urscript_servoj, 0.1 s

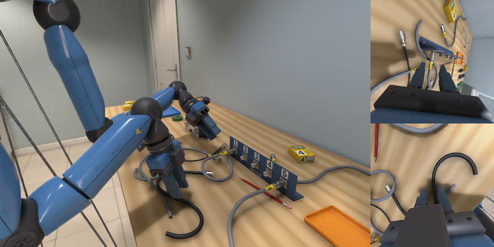R joints -45 0 118 -14 -107 72, 379 13 898, 28 -4 -96, -52 -85 -12, 29. L joints 27 2 111 45 -92 -168, 521 259 944, 54 -52 -66, 23 -66 72, 36. Torso joints 695. Base. Camera 380 -487 1262, 5 94 -34, 100 -7 -5
servoj([-0.7897, -0.0011, 2.0619, -0.2411, -1.8752, 1.2636]) # right
rq_move(175) # right
servoj([0.4643, 0.0406, 1.9419, 0.7912, -1.6009, -2.9350]) # left
rq_move(158) # left
set_torso([0.695])
set_base([0.000, 0.000, 0.0000])

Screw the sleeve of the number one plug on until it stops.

servoj([-0.7881, -0.0213, 2.0245, -0.2354, -1.8172, 1.2704]) # right
set_base([0.000, 0.000, 0.0005])
